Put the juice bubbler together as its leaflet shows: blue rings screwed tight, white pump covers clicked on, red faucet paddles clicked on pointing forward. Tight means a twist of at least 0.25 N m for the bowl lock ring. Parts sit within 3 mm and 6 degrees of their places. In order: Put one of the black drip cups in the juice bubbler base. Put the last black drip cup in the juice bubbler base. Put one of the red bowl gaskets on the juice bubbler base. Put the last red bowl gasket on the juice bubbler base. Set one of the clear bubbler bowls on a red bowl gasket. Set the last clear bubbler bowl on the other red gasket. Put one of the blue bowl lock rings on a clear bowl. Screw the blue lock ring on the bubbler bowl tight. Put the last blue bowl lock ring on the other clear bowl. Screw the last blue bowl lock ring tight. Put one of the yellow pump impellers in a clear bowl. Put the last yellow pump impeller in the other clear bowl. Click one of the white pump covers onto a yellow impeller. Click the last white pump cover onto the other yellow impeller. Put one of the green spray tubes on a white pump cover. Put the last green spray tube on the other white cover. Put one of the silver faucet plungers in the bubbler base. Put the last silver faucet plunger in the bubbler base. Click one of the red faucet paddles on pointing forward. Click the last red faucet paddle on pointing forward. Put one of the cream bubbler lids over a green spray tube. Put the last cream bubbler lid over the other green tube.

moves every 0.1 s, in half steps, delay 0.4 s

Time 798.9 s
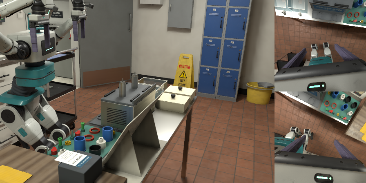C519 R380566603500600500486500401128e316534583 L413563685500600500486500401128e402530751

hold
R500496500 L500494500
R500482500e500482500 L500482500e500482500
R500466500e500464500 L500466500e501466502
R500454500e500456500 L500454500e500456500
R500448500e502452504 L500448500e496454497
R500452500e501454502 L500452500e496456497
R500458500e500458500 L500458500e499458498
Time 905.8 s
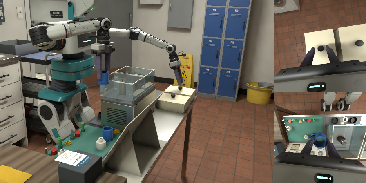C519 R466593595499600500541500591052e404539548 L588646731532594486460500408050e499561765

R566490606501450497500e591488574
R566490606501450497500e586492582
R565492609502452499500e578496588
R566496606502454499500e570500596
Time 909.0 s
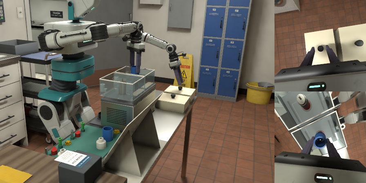C519 R502606656500600500445500584052e455542597 L588646731531594486460500408050e499561765

R500514500
R500530500e502508499
R500542500e501512497
R499546503
R500540500
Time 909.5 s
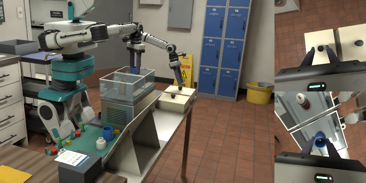C519 R502608656500600500445500584052e455543597 L588646731532594486460500408050e499561765

R500530500
R500518500
R500508500
hold
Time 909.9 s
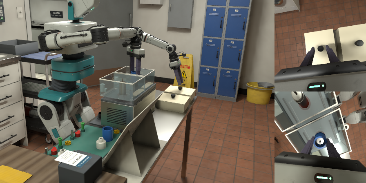C519 R502616656500600500445500583052e456546596 L588646731531594486460500408050e499561765

hold
R501502502502546499500
R501502502502590499500e500494500
R501502502502604499500
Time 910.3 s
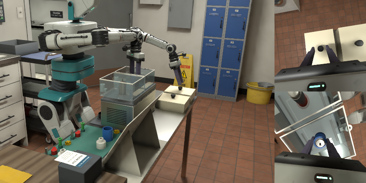C519 R502619656500600500445500584052e456548596 L588646731532594486460500408050e499561765

R500502500502606499500e497486499
R500502500502608499500
R500502500502608499500
R500502500502606499500e497488499
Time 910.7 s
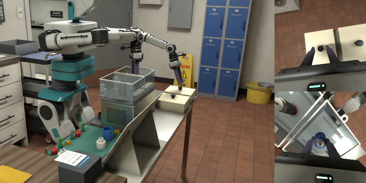C519 R502619656500600500506500600052e456547596 L588646731532594486460500408050e499561765

R500502500502606499500
R500502500502606499500
R500502500502606499500e498488501
R500502500502606499500
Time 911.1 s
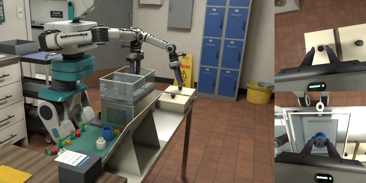C519 R502619656500600500570500572052e456544597 L588646731531594486460500408050e499561765

R500502500502606499500
R500502500502606499500e496484500
R500502500502608499500
R500502500502608499500
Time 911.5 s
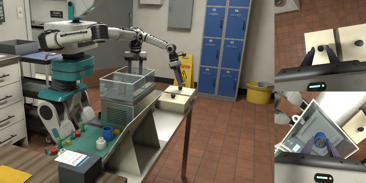C519 R502620656500600500600500499052e455542598 L588646731532594486460500408050e499561765

R500502500502606499500e497484503
R500502500502606499500
R500502500502606499500
R500502500502606499500e496480506
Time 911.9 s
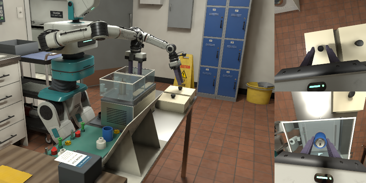C519 R502620656500600500560500420052e455539599 L588646731531594486460500408050e499561765

R500502500502606499500
R500502500502606499500
R500502500502606499500e496480511
R500502500502608499500
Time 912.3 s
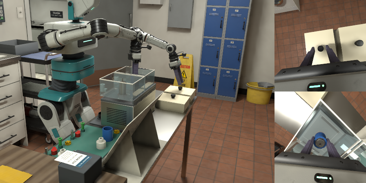C519 R502620656500600500483500401052e454535600 L588646731531594486460500408050e499561765

R501502502502608499500
R500502500502606499500e496476515
R501502502502606499500
R501502502500606500500
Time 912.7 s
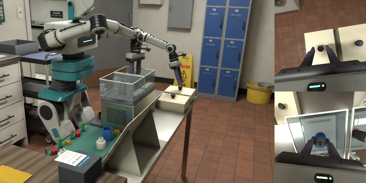C519 R502620656500600500417500445052e453531603 L588646731532594486460500408050e499561765

R501502502500598500500e493478518
R501502502502560499500
R501502502500522500500
hold
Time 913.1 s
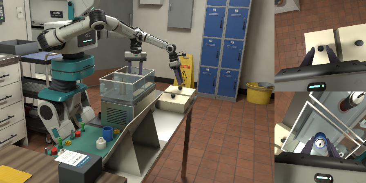C519 R502620656500600500401500512052e452526606 L588646731532594486460500408050e499561765

hold
R500500500500500500500
hold
hold
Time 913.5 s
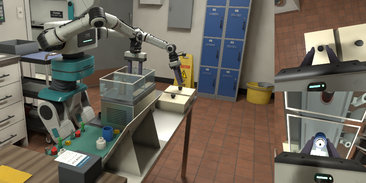C519 R502620656500600500408500540052e452524608 L588646731532594486460500408050e499561765

hold
R500500500500498500514
R500500500500498500511
R500500500500500500500
hold
R500500500500496500500
R501500502500462500500
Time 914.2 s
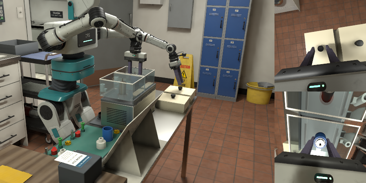C519 R502620656500600500408500539062e451524608 L588646731531594486460500408050e499561765

R501502502500420500500
R500502500500398500500e505520482
R500500500500394500500
R500500500500394500500
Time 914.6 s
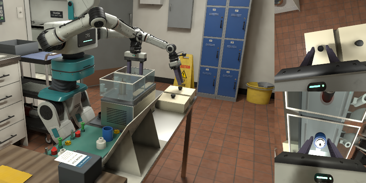C519 R502620656500600500402500520063e452525607 L588646731532594486460500408050e499561765

R502500499500394500500e504522485
R502500499500394500500
R500500500499394498500e502516490
R500500500499394498500
